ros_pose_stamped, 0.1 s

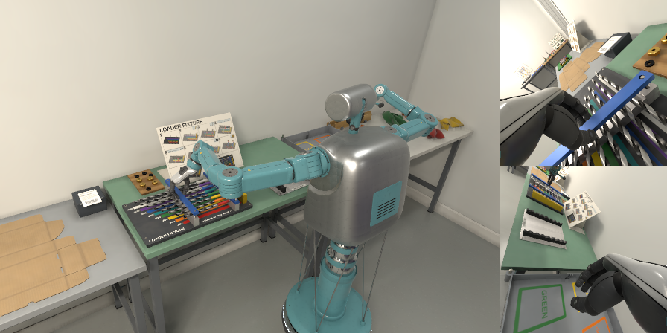R 399 -419 227, 1 0 -100, 71 71 0, 19, tips 15 30 125, 24 63 125, 7 64 126. L 454 599 83, 0 1 -100, -1 -100 -1, 17, tips 16 -30 124, 24 -62 125, 6 -62 125. Base. Camera -728 1110 970, 69 -52 -50, -57 -82 5
right_pose: {position: {x: 0.3993, y: -0.4189, z: 0.2271}, orientation: {x: 0.382, y: 0.924, z: 0.002, w: 0.002}}
right_gripper: {position: 0.0186}
right_thumb: {thumb_x: 0.0152, thumb_y: 0.0298, thumb_z: 0.1247}
right_index: {index_x: 0.0239, index_y: 0.0630, index_z: 0.1250}
right_middle: {middle_x: 0.0068, middle_y: 0.0637, middle_z: 0.1256}
left_pose: {position: {x: 0.4536, y: 0.5995, z: 0.0835}, orientation: {x: -1.000, y: 0.003, z: 0.003, w: 0.007}}
left_gripper: {position: 0.0169}
left_thumb: {thumb_x: 0.0155, thumb_y: -0.0304, thumb_z: 0.1241}
left_index: {index_x: 0.0236, index_y: -0.0622, index_z: 0.1253}
left_middle: {middle_x: 0.0061, middle_y: -0.0623, middle_z: 0.1251}
base: {forward: 0.0000, left: 0.0000, turn_left: 0.000}

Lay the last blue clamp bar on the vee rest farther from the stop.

right_pose: {position: {x: 0.3992, y: -0.4192, z: 0.2271}, orientation: {x: 0.383, y: 0.924, z: 0.002, w: 0.002}}
right_gripper: {position: 0.0187}
right_thumb: {thumb_x: 0.0151, thumb_y: 0.0292, thumb_z: 0.1247}
right_index: {index_x: 0.0239, index_y: 0.0632, index_z: 0.1255}
left_pose: {position: {x: 0.4536, y: 0.5995, z: 0.0795}, orientation: {x: -1.000, y: 0.003, z: 0.002, w: 0.009}}
left_gripper: {position: 0.0020}
left_thumb: {thumb_x: 0.0169, thumb_y: -0.0474, thumb_z: 0.1191}
left_index: {index_x: 0.0222, index_y: -0.0531, index_z: 0.1223}
left_middle: {middle_x: 0.0064, middle_y: -0.0554, middle_z: 0.1218}
